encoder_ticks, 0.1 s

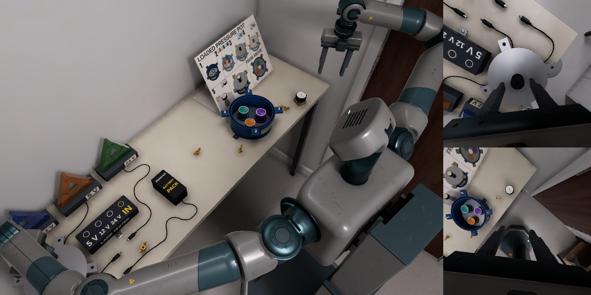R joints 145 69 -118 120 -63 102 98, 426 -403 327, 0 0 -100, -76 -65 0, 68. L joints 103 75 -113 61 -82 82 -145, 525 765 81, 0 0 -100, -77 64 0, 68. Torso joints 700. Base. Camera -99 546 1189, 47 -37 -80, -63 -78 -1
3699,2836,702,3411,1336,3205,3166,68,3219,2903,758,2742,1120,2981,396,68,700,0,0,2048

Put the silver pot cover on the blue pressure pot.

3699,2836,702,3411,1336,3205,3166,68,3174,2896,756,2732,1136,2938,390,68,700,0,0,2048
